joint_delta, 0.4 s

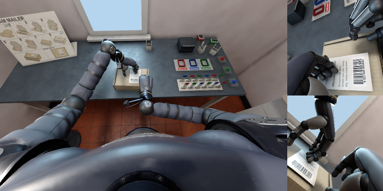R joints 20 23 -74 116 -51 -85 75, 462 -47 866, 65 -12 -75, 76 0 65, 11, tips 15 28 125, 16 65 125, 6 43 74, -10 40 66, -21 39 59. L joints 40 13 -38 84 51 -85 -30, 540 33 850, -8 11 -99, -33 93 13, 57, tips 15 -11 124, 21 -83 125, 4 -83 125, -13 -83 122, -27 -85 109. Torso joints 708. Base. Camera 108 -7 1398, 43 -5 -90, -12 -99 0

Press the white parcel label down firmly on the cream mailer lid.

R498517507470512546537501t500500500i499499501m500500500r500500500l500500500 L504494494478498499495507t500500500i500501500m499486502r500500500l500500500 B500500500
